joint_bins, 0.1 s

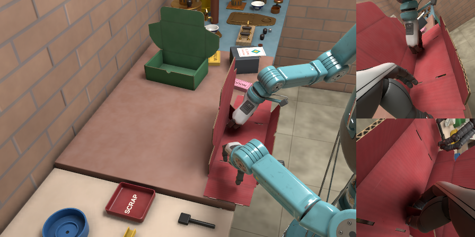R joints 28 13 -47 100 6 -74 -28, 480 -74 18, 36 -43 -83, 43 86 -27, 1, tips 16 36 125, 20 51 122, 5 54 124. L joints 24 45 -37 109 61 -51 -26, 436 172 42, 9 -8 -99, -51 85 -11, 71, tips 15 -4 125, 21 -89 126, 4 -92 125. Torso joints 304. Base. Camera 327 898 849, 28 -72 -64, -95 -32 -5

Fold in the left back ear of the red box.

128 128 128 128 128 128 128 0 128 128 128 128 128 128 128 128 128 128 135 133 116 155 128 98 190 128 128 128 128 126 128 128 129 128 128 128 128 128
